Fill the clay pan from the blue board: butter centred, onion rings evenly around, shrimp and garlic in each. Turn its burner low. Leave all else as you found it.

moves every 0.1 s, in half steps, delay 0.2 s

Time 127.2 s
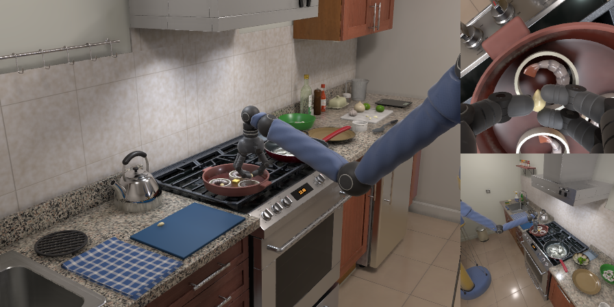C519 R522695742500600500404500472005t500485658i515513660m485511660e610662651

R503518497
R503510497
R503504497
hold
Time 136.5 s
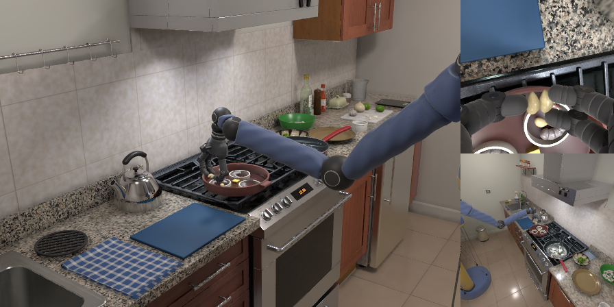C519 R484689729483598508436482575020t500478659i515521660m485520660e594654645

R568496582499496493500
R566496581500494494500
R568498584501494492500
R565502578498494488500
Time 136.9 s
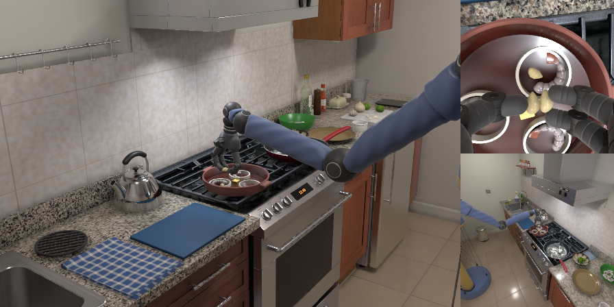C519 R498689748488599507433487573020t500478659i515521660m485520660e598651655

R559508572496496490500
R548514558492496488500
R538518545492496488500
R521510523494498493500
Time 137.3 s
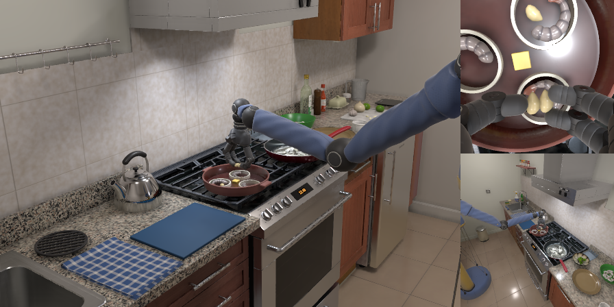C519 R510691764495600504429494570020t500478659i515521660m485520660e602645665

R510500506
hold
hold
hold
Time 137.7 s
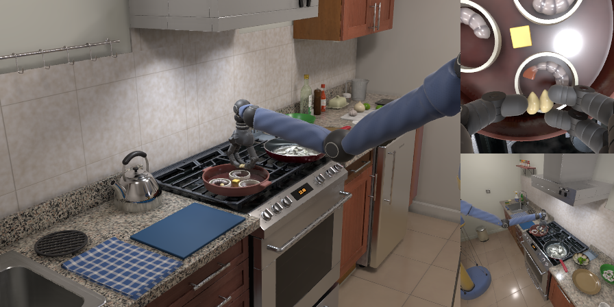C519 R514694769500600499428500569020t500478659i515521660m485520660e601639671

hold
Ri500498500
hold
R497498497503494503500
R491504496506488507500i500498499
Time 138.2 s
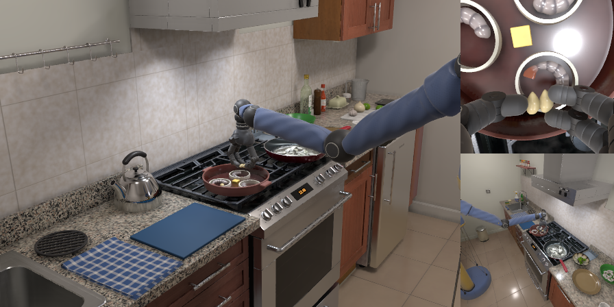C519 R514694769500600500428500569020t500478659i515521660m485520660e601639671

R486510497509482510500
R486514497509482510500
R488514497509484510500
R490512498506488507500
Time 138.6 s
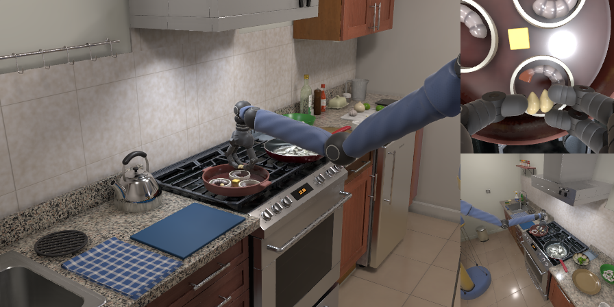C519 R512695769496600503423495564020t500478659i515521660m485520660e601642669

R495510496505492504500
R501508498
R503508497
R503504499m500498499
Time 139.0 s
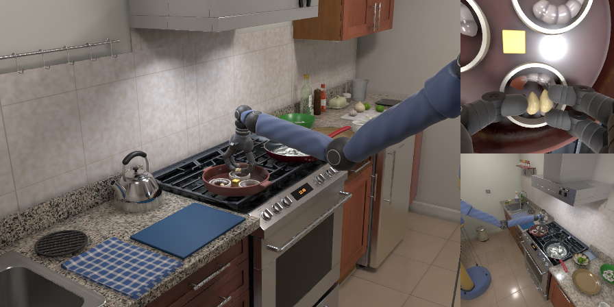C519 R509699769490599507418488556020t500478659i515521660m485520660e602645666

R503500497
hold
hold
hold
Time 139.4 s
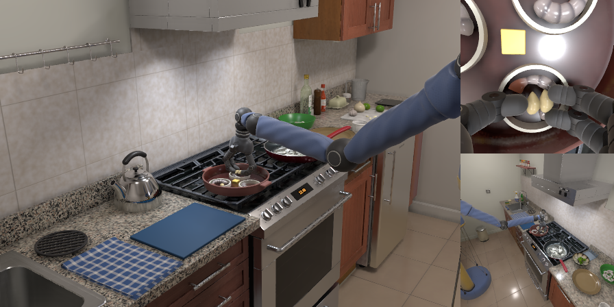C519 R509701769490599507418488555020t500478659i515521660m485520660e602646665

hold
Rt500501500i500499500m500499500
Rt500499500i500501500m500501500
Rt500498500i500502500m500502500
Rt500497500i500503500m500503500
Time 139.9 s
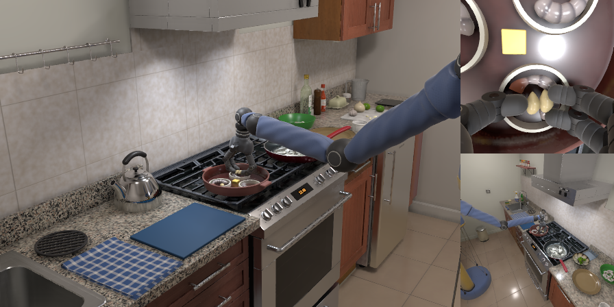C519 R509701769490599507418488555021t500478659i515521660m485520660e602646665

Rt500496500i500504500m500504500
hold
hold
hold
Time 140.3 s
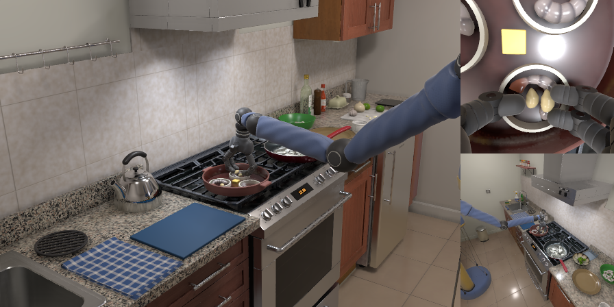C519 R509701769490599507418488555027t500474659i515525660m485524660e602646665

hold
hold
hold
R500496500t500507500i500495500m500495500
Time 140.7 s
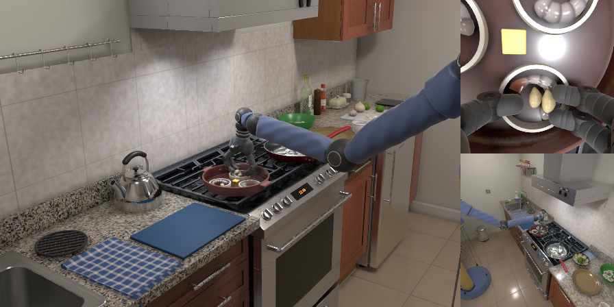C519 R509701769490599507418488555030t500473659i515526660m485525660e602646665

R499494502
R497494501i500495500m500495500
Rt500503500i500495500m500494500
R498494499t500502500i500495500m500495500
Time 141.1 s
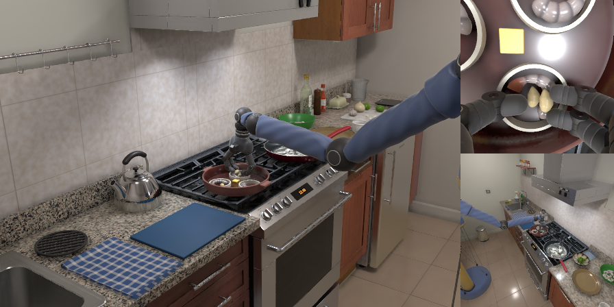C519 R509700769490599507418488556021t500479659i515522660m485521660e602645666

Rt500502500i500495500m500495500
R500494500t500503500i500495500m500494500
R500496500t500504500i500495500m500495500
Rt500504500i500495500m500494500
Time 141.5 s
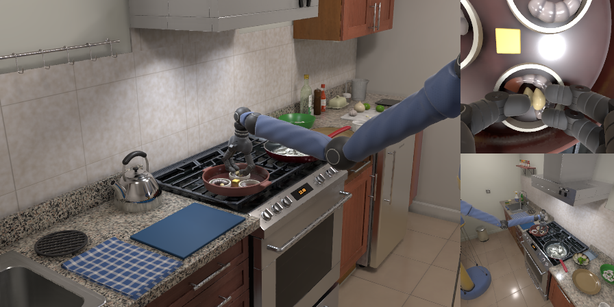C519 R508700770490599507418488556013t500481659i515517660m485516660e601644666

Rt500504500i500495500m500494500
Rt500504500i500495500
Rt500501499i500499499m500499499
R502496496t500501498i500499498m500498498
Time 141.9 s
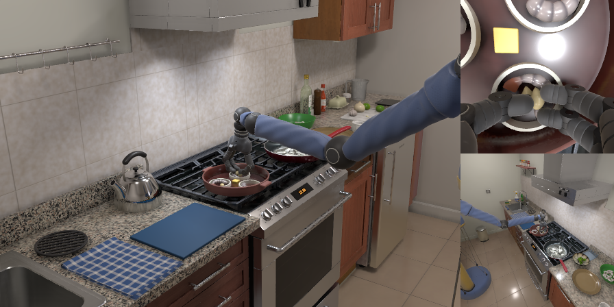C519 R508700770490599507418488555005t500484660i515512661m485510661e601643666

R502492496m500498497
R504476495
R508466490498506499500
R513470477498518499500
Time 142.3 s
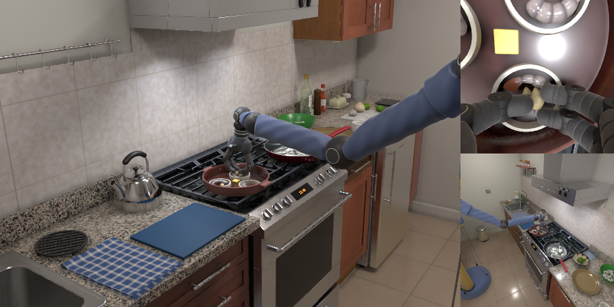C519 R507700770490599507418488555005t500484659i515512660m485510661e601643666

R516482466496528498500
R519492458494532498500
R521494459494534498500
R522496457495534496500
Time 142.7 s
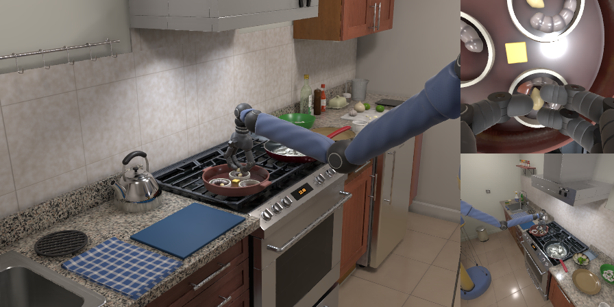C519 R510695765491599507427489567005t500484659i515512660m485510660e602647664

R524496458495534496500
R522496457495534496500
R522496457495534496500
R522494457494534498500
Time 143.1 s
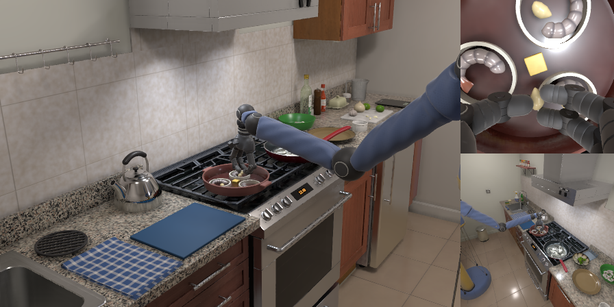C519 R514695756495600505446493584005t500484659i515512660m485510660e607653662

R524496458494534498500
R522496457494534498500
R521496459495534496500
R521496459495532496500
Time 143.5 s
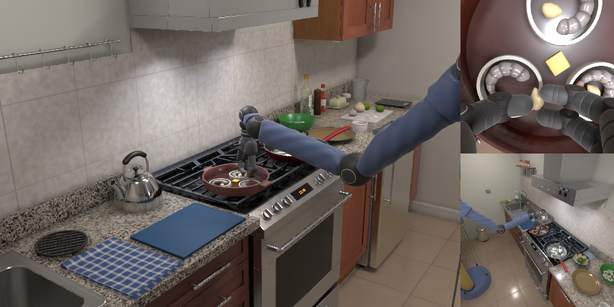C519 R518695747497600503468496595005t500484659i515512660m485510660e612657660

R518496466494526498500
R510496480496514498500
hold
hold
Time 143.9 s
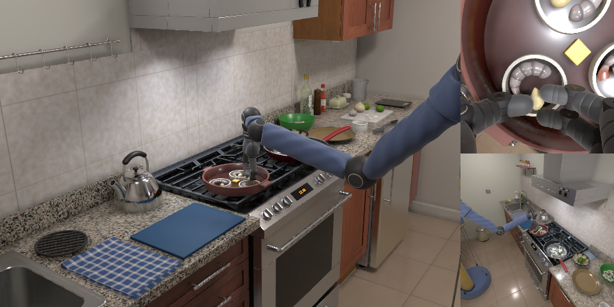C519 R522695740499600501489499599005t500484659i515512660m485510660e617661660

hold
hold
hold
R505494498
hold
